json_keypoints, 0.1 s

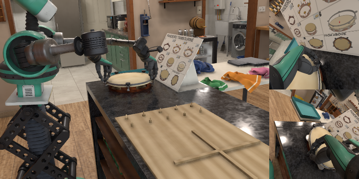R 359 82 67, 4 2 -100, 72 69 4, 16, tips 15 31 124, 24 61 125, 6 64 125, -10 43 56, -22 42 51. L 626 18 67, 3 2 -100, -61 -79 -3, 22, tips 15 -29 125, 24 -67 126, 6 -65 126, -10 -40 66, -21 -39 60. Base. Camera 258 -1365 444, 18 94 -30, 98 -20 -6
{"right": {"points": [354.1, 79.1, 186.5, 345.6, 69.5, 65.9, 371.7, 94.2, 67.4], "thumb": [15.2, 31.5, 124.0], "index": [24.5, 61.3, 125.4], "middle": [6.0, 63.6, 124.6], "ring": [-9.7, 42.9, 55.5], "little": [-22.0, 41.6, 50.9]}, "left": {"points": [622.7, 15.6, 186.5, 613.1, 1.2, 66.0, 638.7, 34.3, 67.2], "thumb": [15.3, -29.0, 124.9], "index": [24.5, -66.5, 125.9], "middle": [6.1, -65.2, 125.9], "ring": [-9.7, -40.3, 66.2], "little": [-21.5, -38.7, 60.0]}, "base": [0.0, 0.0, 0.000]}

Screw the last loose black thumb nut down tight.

{"right": {"points": [354.0, 79.3, 187.0, 350.9, 74.7, 66.7, 366.3, 89.3, 67.6], "thumb": [16.1, 45.4, 120.1], "index": [23.6, 56.5, 124.0], "middle": [6.3, 55.5, 121.1], "ring": [-9.9, 42.2, 56.0], "little": [-21.7, 41.6, 51.0]}, "left": {"points": [622.5, 15.7, 186.0, 615.0, 4.3, 65.6, 635.9, 31.3, 66.6], "thumb": [15.3, -37.0, 121.9], "index": [23.5, -62.5, 123.9], "middle": [6.1, -62.2, 123.9], "ring": [-9.8, -40.3, 65.2], "little": [-21.5, -39.7, 58.9]}, "base": [0.1, 0.0, 0.000]}
